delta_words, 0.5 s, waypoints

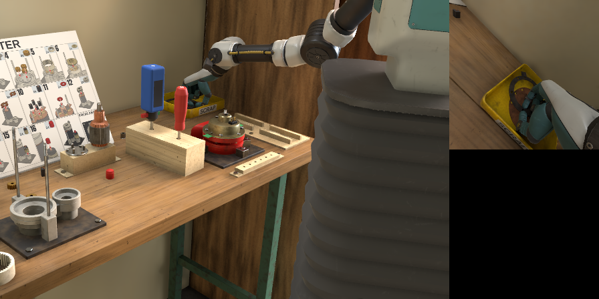R -53 556 1656, 0 100 0, -88 0 47, 1, tips 18 33 106, 19 54 108, 6 43 69, -10 41 62, -22 40 56. Base. Camera 557, 3 38 92, 100 -7 0

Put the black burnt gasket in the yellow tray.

R down 5 away 1 close 1t500502499i500498499m500500500r500500500l500500500 B500500500
